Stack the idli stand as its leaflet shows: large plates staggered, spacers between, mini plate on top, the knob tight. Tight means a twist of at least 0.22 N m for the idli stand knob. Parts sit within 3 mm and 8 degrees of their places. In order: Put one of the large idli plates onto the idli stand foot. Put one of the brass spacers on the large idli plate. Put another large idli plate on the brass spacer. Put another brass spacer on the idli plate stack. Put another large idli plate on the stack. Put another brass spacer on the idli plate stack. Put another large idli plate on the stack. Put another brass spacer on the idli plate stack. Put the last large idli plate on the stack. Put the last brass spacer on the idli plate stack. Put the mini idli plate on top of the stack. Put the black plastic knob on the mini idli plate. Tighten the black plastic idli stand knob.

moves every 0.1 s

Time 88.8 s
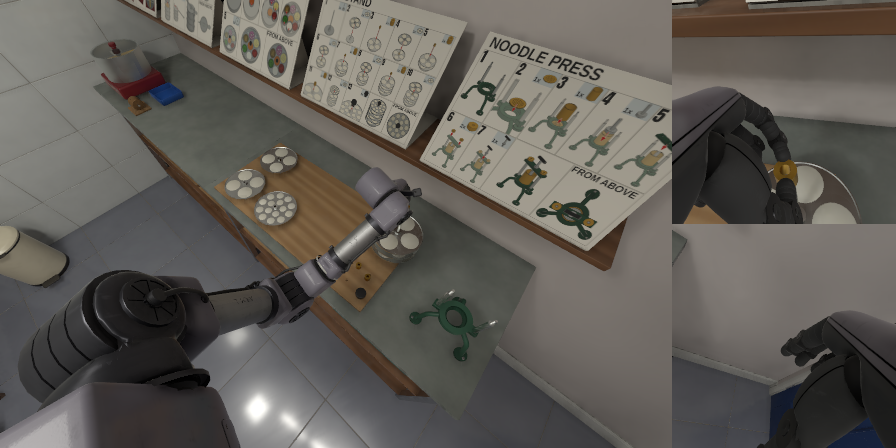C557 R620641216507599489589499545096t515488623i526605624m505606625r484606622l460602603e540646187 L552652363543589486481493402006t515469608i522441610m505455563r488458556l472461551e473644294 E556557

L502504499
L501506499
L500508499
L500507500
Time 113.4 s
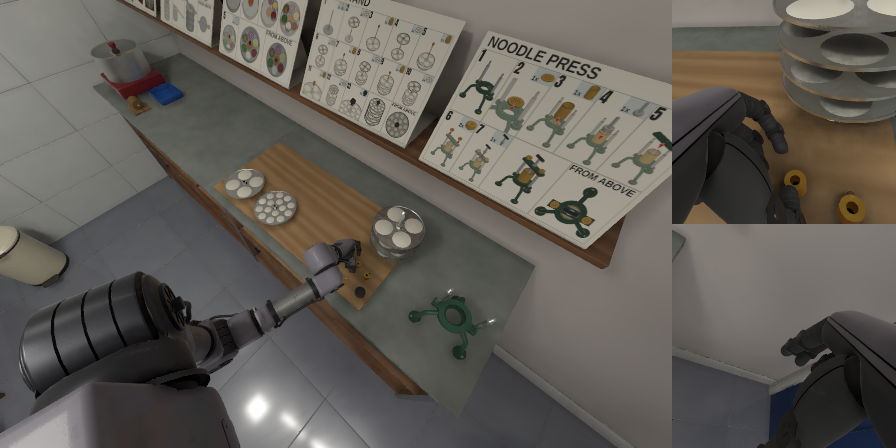C557 R620641216507599489589499545096t515488623i526605624m505606625r484606622l460602603e540646187 L519703344543589485481493402017t516476608i523431609m505457574r489460566l473462559e433654271 E556557

L504512498
L500510500
L500507500
hold
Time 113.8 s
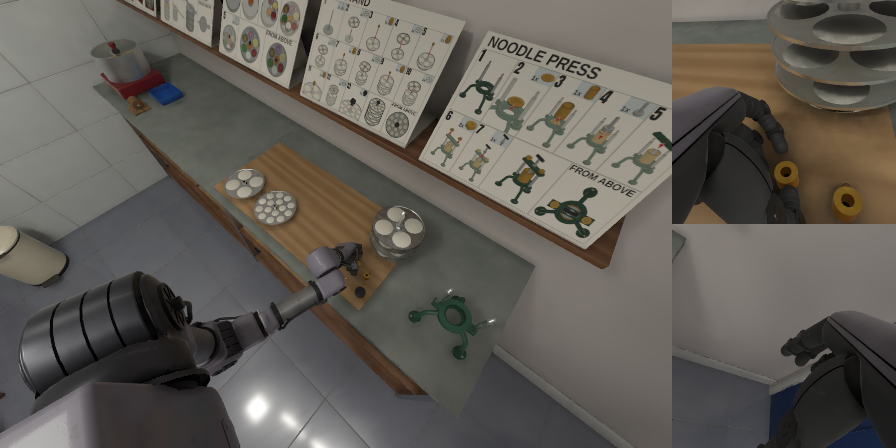C557 R620641216507599490589499545096t515488623i526605624m505606625r484606622l460602603e540646187 L519707343543589485480493402017t516476608i523431609m505457574r489460566l473462559e435654270 E556557

L500501500
hold
Lt500496500i500503500
Lt500495500i500505500
hold
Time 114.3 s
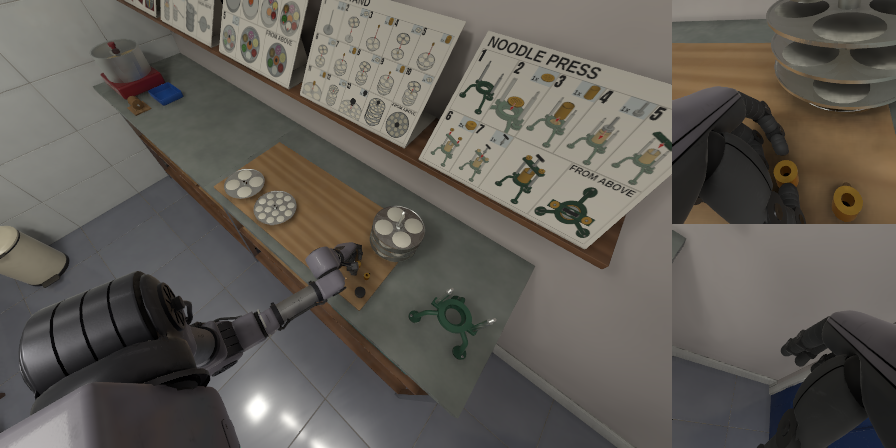C557 R620641216507599490589499545096t515488623i526605624m505606625r484606622l460602603e540646187 L519707343543589485480493402013t516473608i523433609m505457574r489460566l473462559e435654270 E556557

Li500505500
Li500505500
Lt500499500i500505500
Lt500503500i500505500
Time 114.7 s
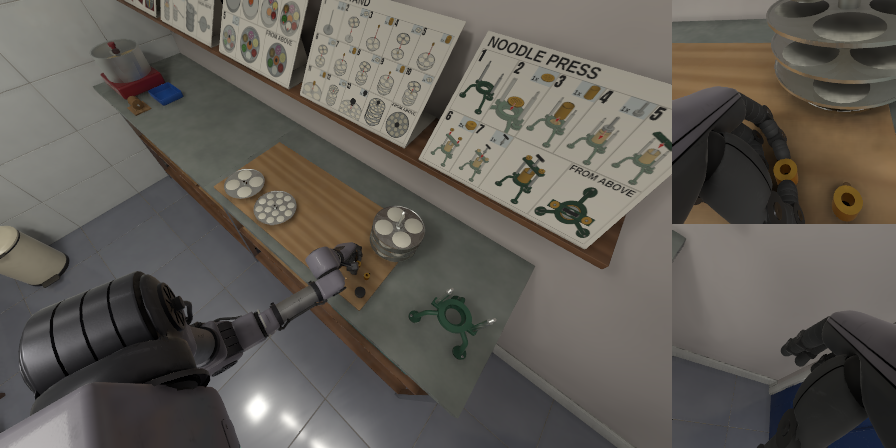C557 R620641216507599490589499545096t515488623i526605624m505606625r484606622l460602603e540646187 L519707343543589485481493402008t516471609i522439609m505457574r489460566l473462559e435654270 E556557

Lt500501500i500501500
Lt500497499i500501499m500500499r500500499
Lt500494498i500503498m500500497r500500497l500500498
Lt501493498i500505497
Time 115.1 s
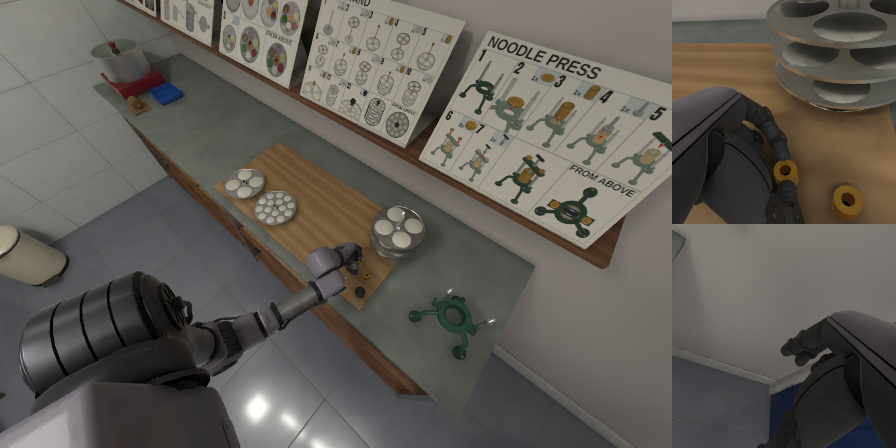C557 R620641216507599490589499545096t515488623i526605624m505606625r484606622l460602603e540646187 L519707343543589485481493402007t516471608i522441609m505457574r489460565l473462559e435654270 E556557

Lt501495498m500500497r500500497l500500497
Lt501494498i500507497m500500497r500500497
Lm500500497l500500498
Lm500500497r500500497l500500498
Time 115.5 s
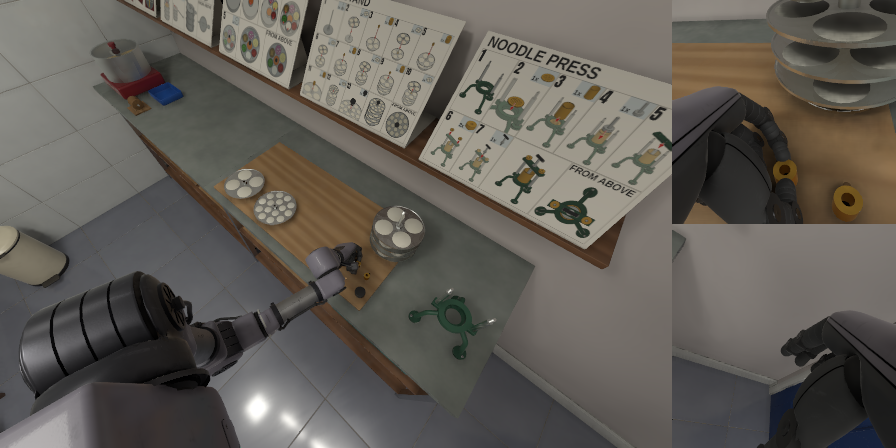C557 R620641216507599490589499545096t515488623i526605624m505606625r484606622l460602603e540646187 L519707343543589485481493402006t515470608i522441609m505456569r489460561l473462556e435654270 E556557

Lt501494498m500500497l500500498
Lm500500497r500499497l500499498
L500497500
L500492500m500500497r500499498l500499498
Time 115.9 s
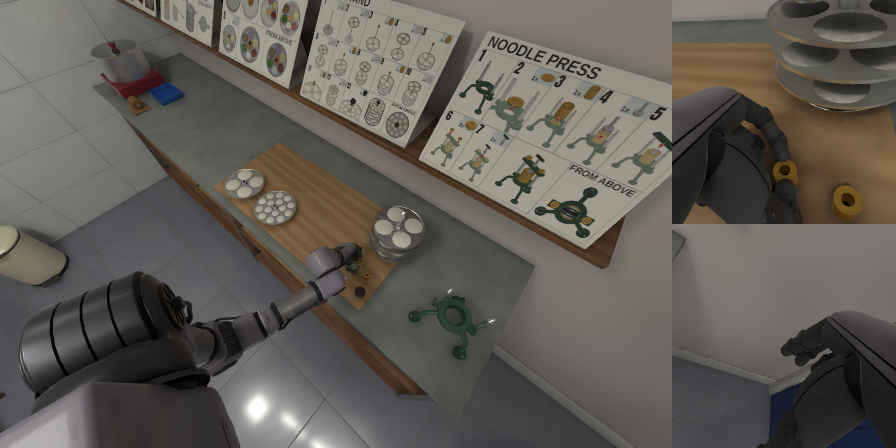C557 R620641216507599490589499545096t515488623i526605624m505606625r484606622l460602603e540646187 L519707343543589485481493402005t515470608i522441609m505456565r488459558l473462553e435654270 E556557

L501482501
L502470502
L503460504m500499499r500499499l500499499
L504453507
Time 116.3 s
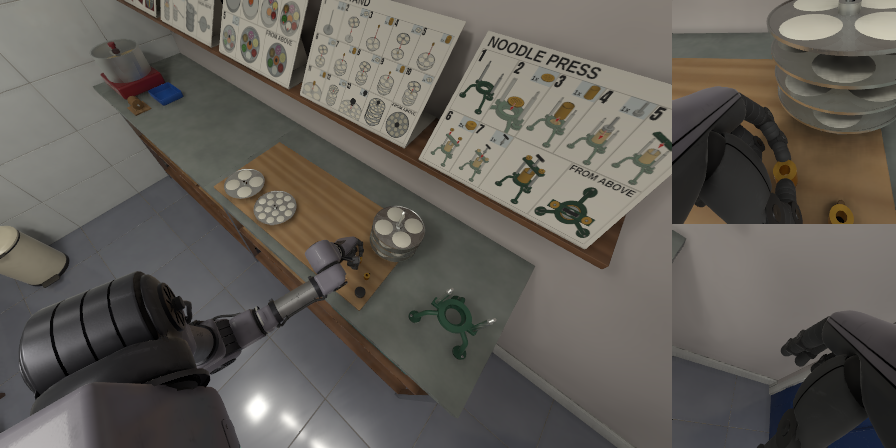C557 R620641216507599490589499545096t515488623i526605624m505606625r484606622l460602603e540646187 L520696344543589485481493402006t515470608i522441609m505456563r488458556l472461552e434654271 E556557

L508449510
L513447514
L520450518500500500500
L527454522
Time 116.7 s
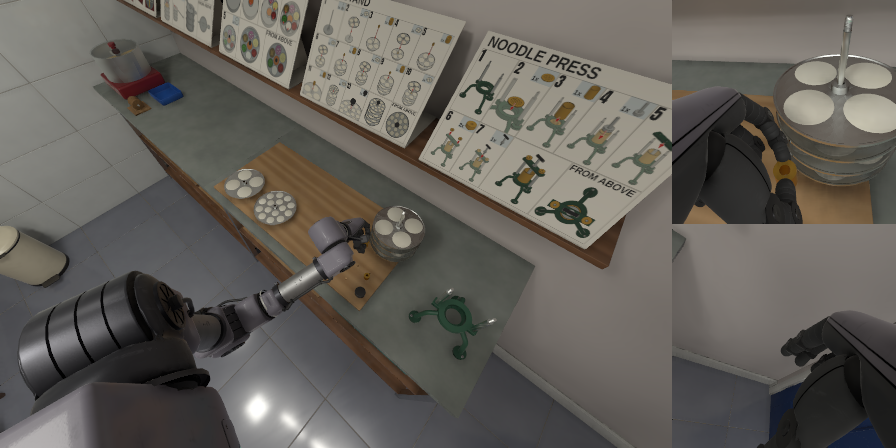C557 R620641216507599490589499545096t515488623i526605624m505606625r484606622l460602603e540646187 L525676349543589485481493402006t515470608i522441609m505455562r488458556l472460551e439653280 E556557

L533456526
L536460528
L534465527
L531469524
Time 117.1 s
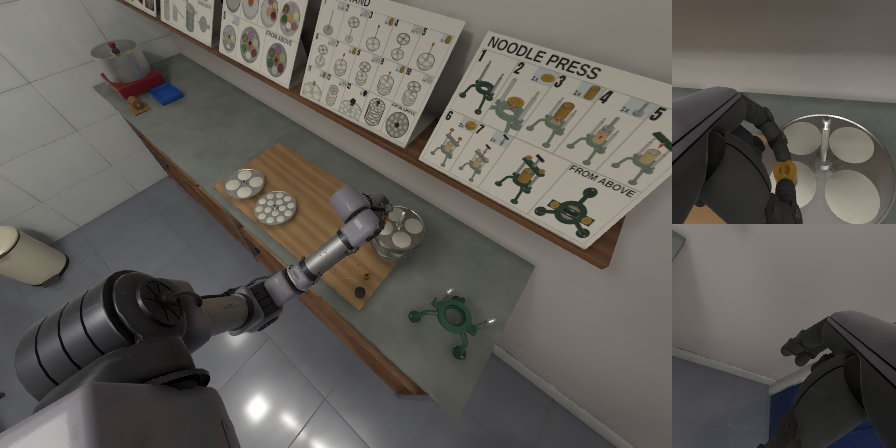C557 R620641216507599489589499545096t515488623i526605624m505606625r484606622l460602603e540646187 L539659360543589485481493402006t515470608i522441609m505455562r488458556l472460551e457649292 E556557

L525476519
L517484513
L509491507
hold
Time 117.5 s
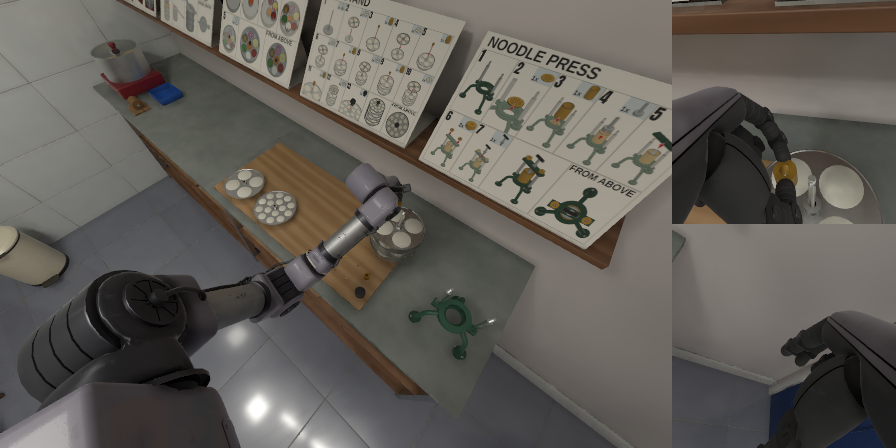C557 R620641216507599490589499545096t515488623i526605624m505606625r484606622l460602603e540646187 L546651366543589485481493402006t515470608i522441609m505455562r488458556l472460551e468644298 E556557

hold
hold
L504501499
L507501498
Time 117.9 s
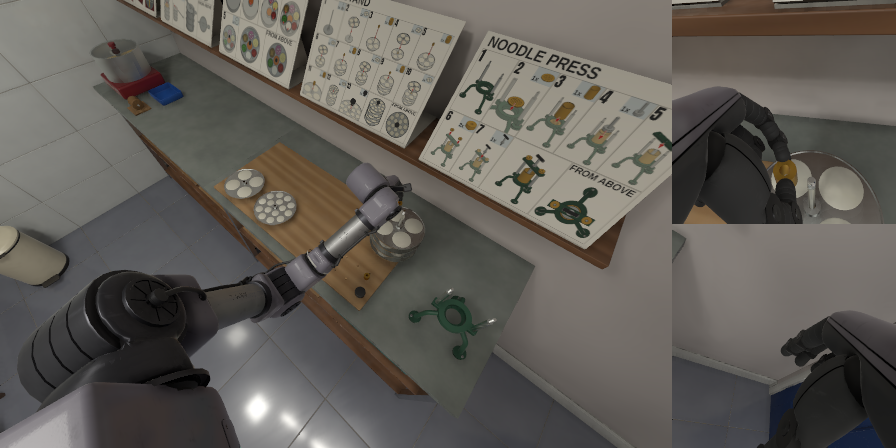C557 R620641216507599490589499545096t515488623i526605624m505606625r484606622l460602603e540646187 L546651366543589485481493402006t515470608i522441609m505455562r488458556l472460551e468644298 E556557

L511501496
L513501495
L511502496
L506503497
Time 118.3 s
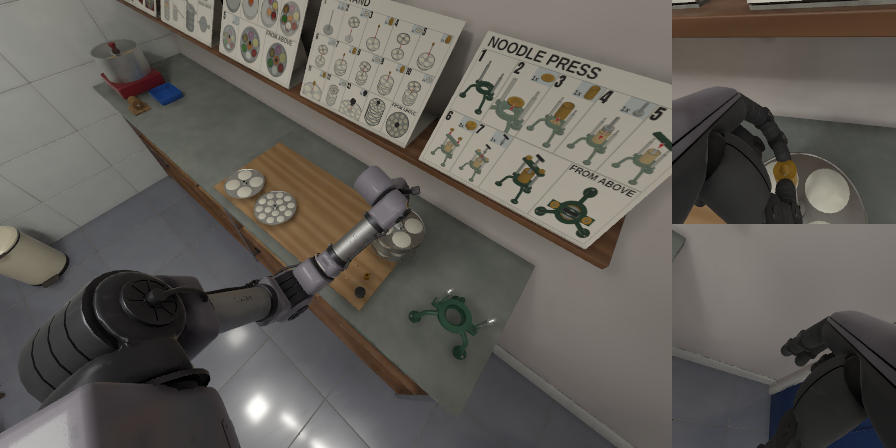C557 R620641216507599489589499545096t515488623i526605624m505606625r484606622l460602603e540646187 L551652365543589485481493402006t515470608i522441609m505455562r488458556l472460551e473643295 E556557

L501504499
L500507500
L500508500
L500507500
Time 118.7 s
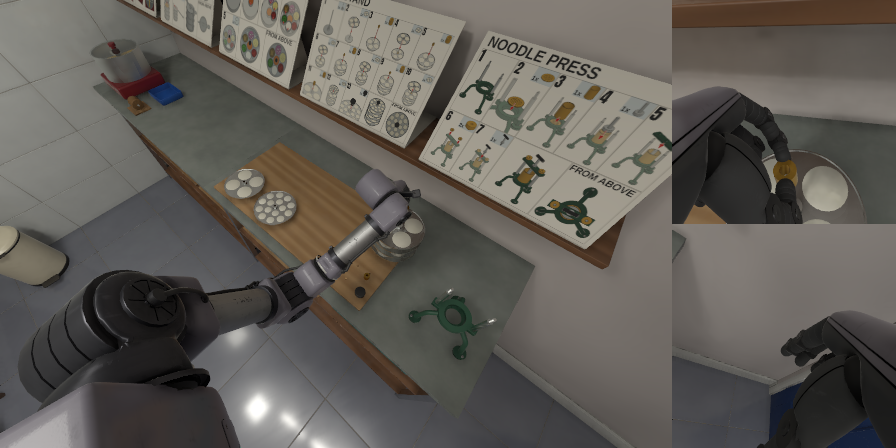C557 R620641216507599490589499545096t515488623i526605624m505606625r484606622l460602603e540646187 L552654364543589485481493402006t515470608i522441609m505455562r488458556l472460551e473644294 E556557

hold
hold
hold
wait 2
L500506500t502494498i499507496r500499500
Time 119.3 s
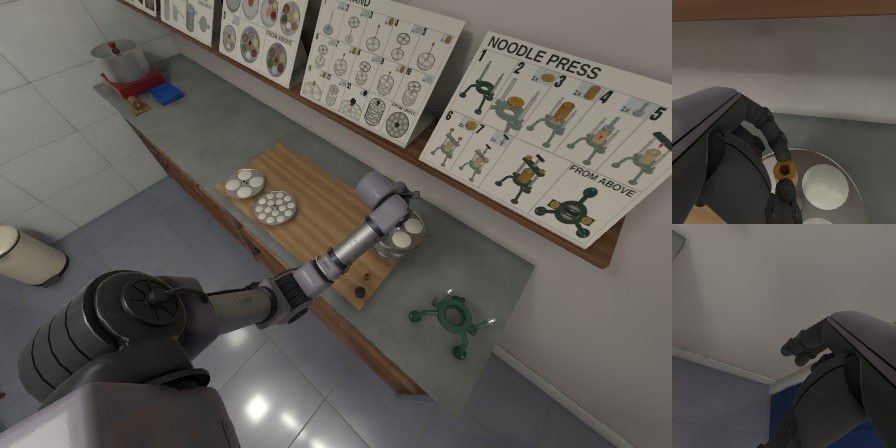C557 R620641216507599490589499545096t515488623i526605624m505606625r484606622l460602603e540646187 L552655364543589485481493402006t515470608i522441609m505455562r488458556l472460551e472644294 E556557

L500514500
L500526500
L500535500
L500535500
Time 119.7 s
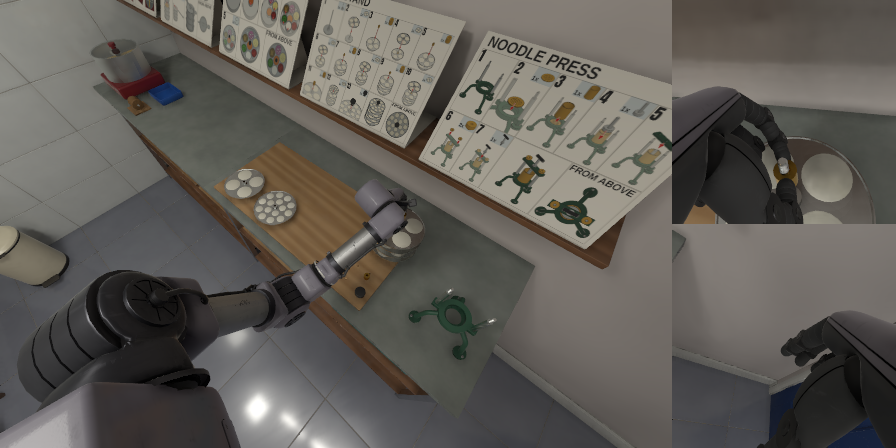C557 R620641216507599490589499545096t515488623i526605624m505606625r484606622l460602603e540646187 L552665364543589485481493402006t516470608i522442609m505455562r488457556l472460551e470646292 E556557

L500528499
L500518500
L500511500t502495499i500506497
Lt501498500i500502499
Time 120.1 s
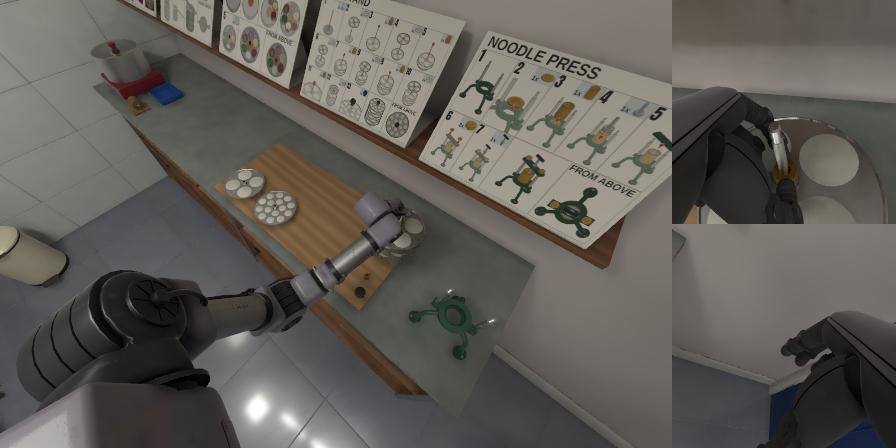C557 R620641216507599489589499545096t515488623i526605624m505606625r484606622l460602603e540646187 L552673364543589485481493402006t516470608i522442609m505455562r488457556l472460551e469647290 E556557

Lt500501500i500499500
L500501500
Lt500501500i500499500
Li500499500
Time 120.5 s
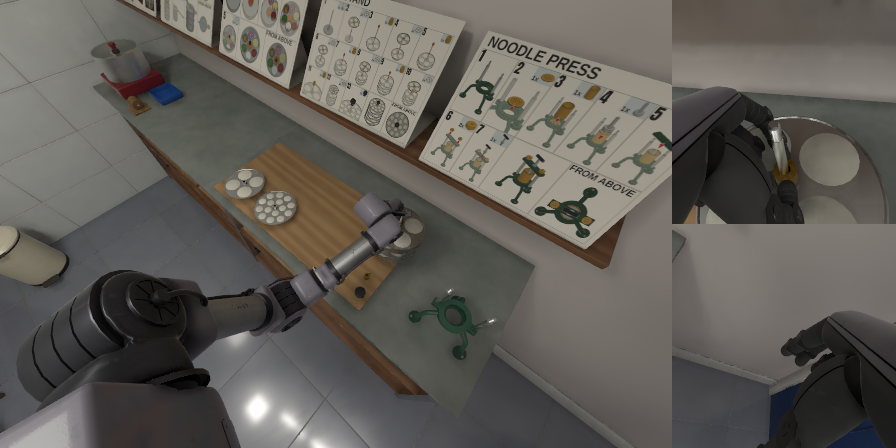C557 R620641216507599490589499545096t515488623i526605624m505606625r484606622l460602603e540646187 L552674364543589485481493402008t516471608i522440610m505455562r488457556l472460551e469647290 E556557

Lt500503500i500497500
Lt500505500i501493500m500501503r500501503l500501502
Lt500503500i501494500m500501507r500502506l500501504
Lt500501500i500497500m500501509r500503507l501502505
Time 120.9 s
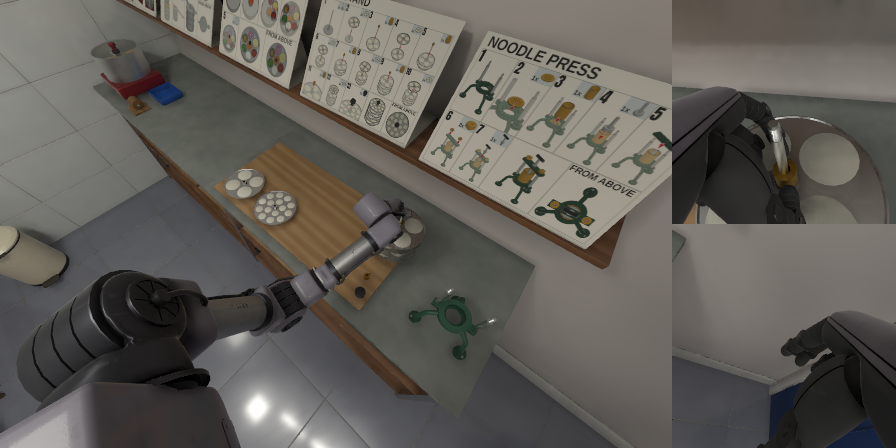C557 R620641216507599490589499545096t515488623i526605624m505606625r484606622l460602603e540646187 L552674364543589485481493402015t516475608i523433610m505457568r488458560l473461554e469647290 E556557

Lt500498500r500502506l500501505
Lm500500504r500501504l500501504
Lm500500502
Lm500500502
Lr500500501
L499499500t500502500i500498500
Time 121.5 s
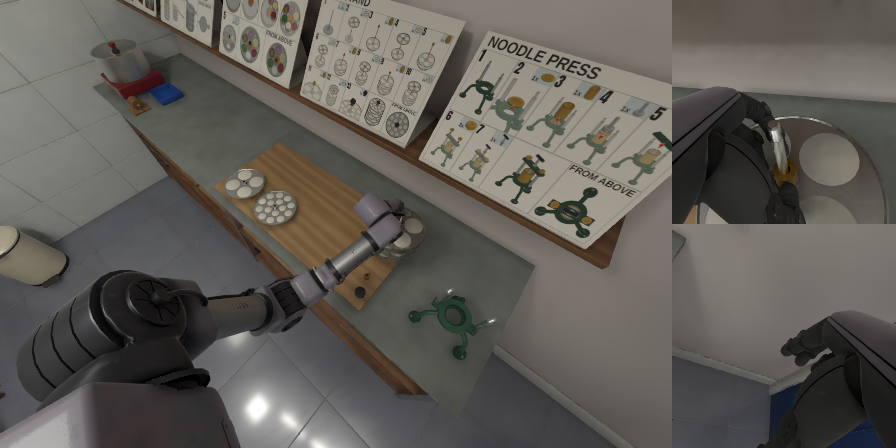C557 R620641216507599490589499545096t515488623i526605624m505606625r484606622l460602603e540646187 L552674364543589485481493402013t516474608i523434610m505457574r489460566l473463559e469647290 E556557

L494495502t500505500i501495500
L488491505t500505500
L475490510500498500500
L462492515500496500500
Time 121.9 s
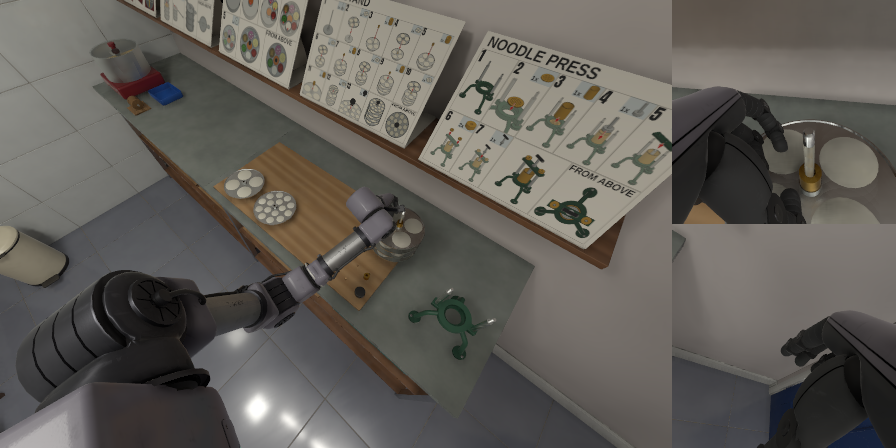C557 R620641216507599490589499545096t515488623i526605624m505606625r484606622l460602603e540646187 L545670367543589486483493402021t516478608i523429610m505457574r489460566l473463559e464647293 E556557

L452499518500493500500
L449505520500491500500
L448511520500489500500
L449513519500487500500
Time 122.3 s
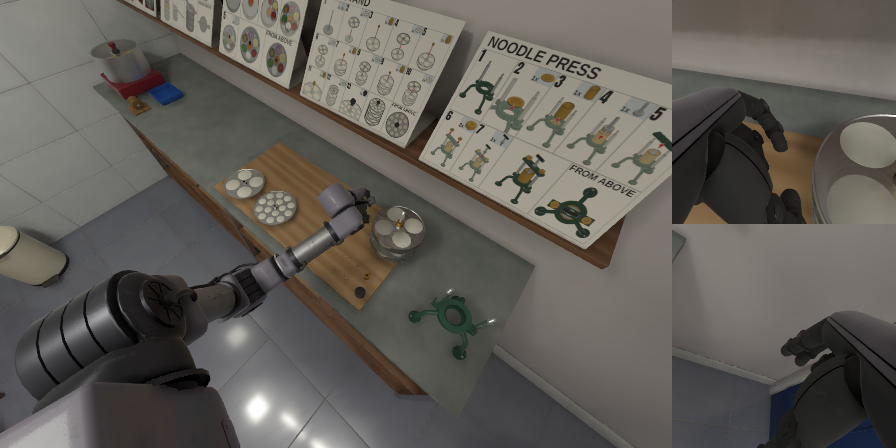C557 R620641216507599490589499545096t515488623i526605624m505606625r484606622l460602603e540646187 L524673375545589492496493400021t516479608i523429610m505457574r489460566l473463559e445647298 E556557

L450514518500486500500
L451514518500486500500
L451514519500487500500
L451514519500487500500
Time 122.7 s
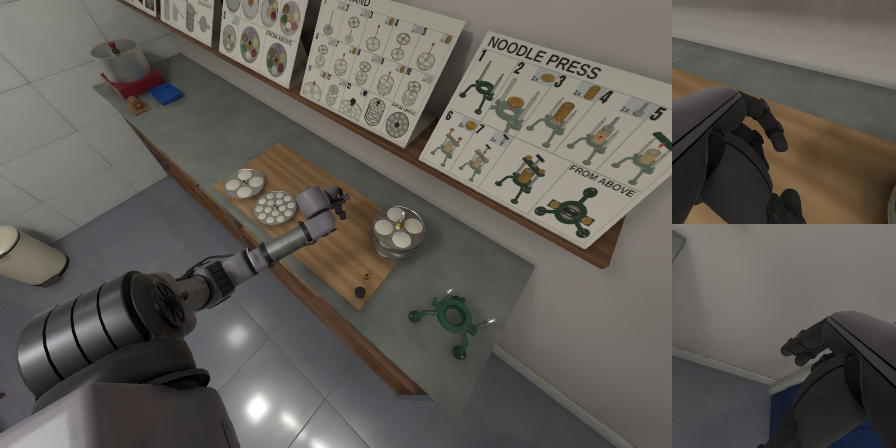C557 R620641216507599490589499545096t515488623i526605624m505606625r484606622l460602603e540646187 L504679383546589501515493401021t516479608i523429610m505457574r489460566l473463559e427643302 E556557

L450514519500486500500
L451514519500486500500
L451514519500487501500
L451514519500487501500
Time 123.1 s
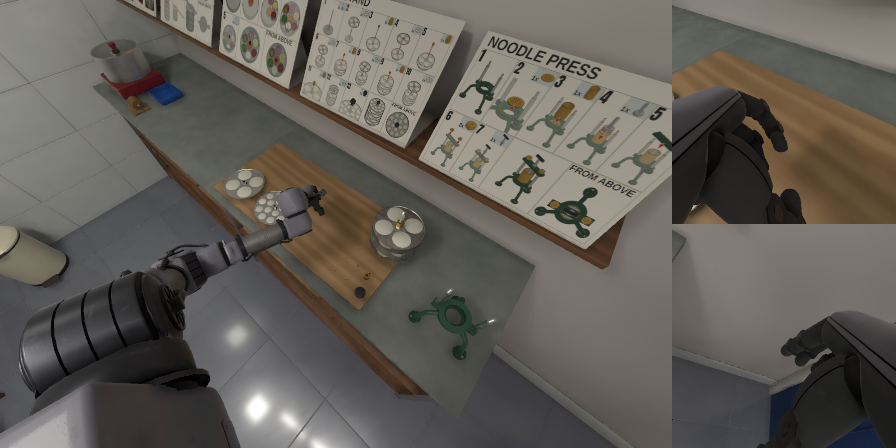C557 R620641216507599490589499545096t515488623i526605624m505606625r484606622l460602603e540646187 L484684391545589509534493406021t516479608i523429610m505457574r489460566l473463559e412636306 E556557

L450514519500486500500
L451514518500486500500
L451513518500487500500
L452513519500487500500
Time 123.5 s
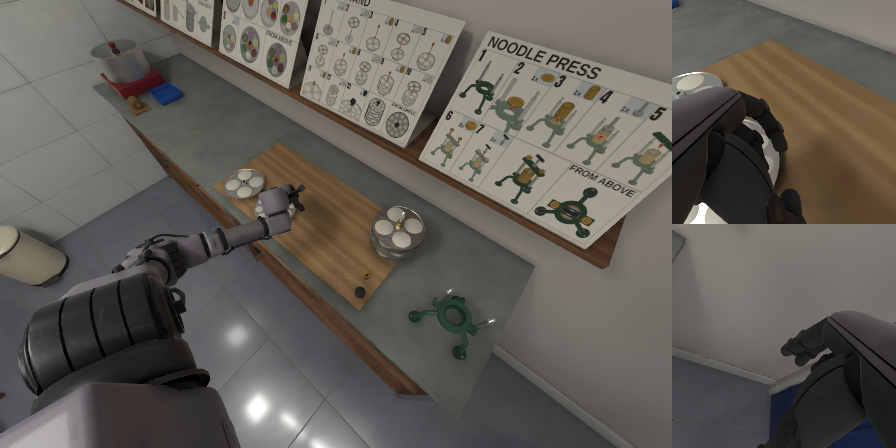C557 R620641216507599490589499545096t515488623i526605624m505606625r484606622l460602603e540646187 L463690399542589517551493414021t516479608i523429610m505457574r489460566l473463559e403629309 E556557

L453513518500487501500
L457512516501488501500
L468509512501491500500
L479506508500494500500
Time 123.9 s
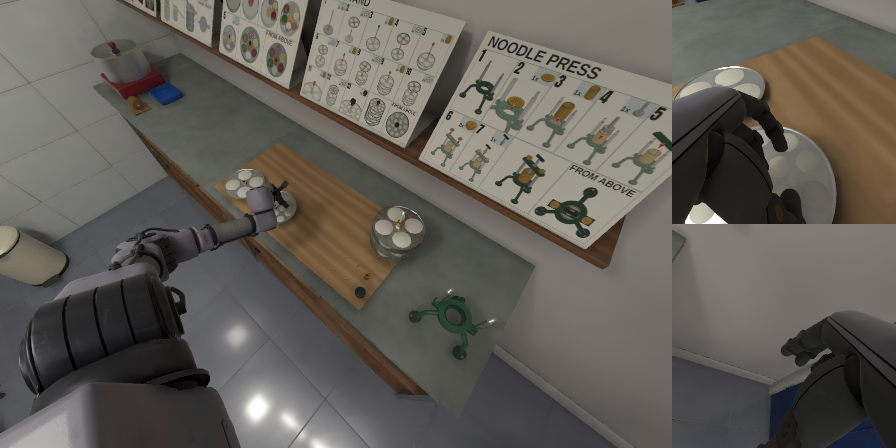C557 R620641216507599490589499545096t515488623i526605624m505606625r484606622l460602603e540646187 L448694406539589524563493423021t516479608i523429610m505457574r489460566l473463559e399625310 E556557

L490503504
hold
hold
hold
B499503500
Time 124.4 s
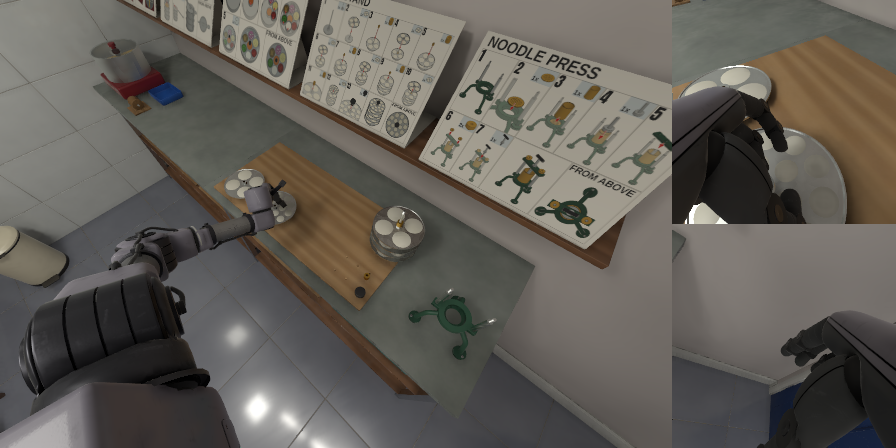C557 R620641216507599489589499545096t515488623i526605624m505606625r484606622l460602603e540646187 L446695406539589524564493424021t516479608i523429610m505457574r489460566l473463559e399624311 E556557

B494512500
B488524500
B482537500
B477548500
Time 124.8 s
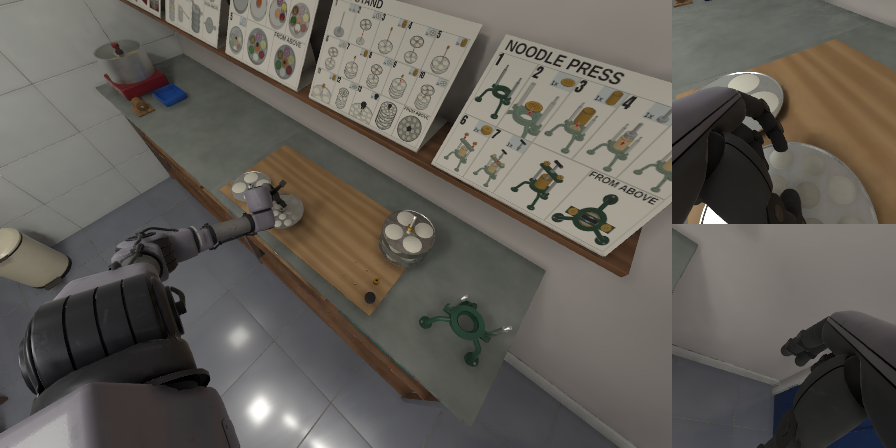C557 R620644215507599489590499544096t515488623i526605624m505606625r484606622l460602603e540650187 L448698407539589524563493423021t516479608i523429610m505457574r489460566l473463559e400628312 E556557

B474554500
B472558500
B472559500
B473557500
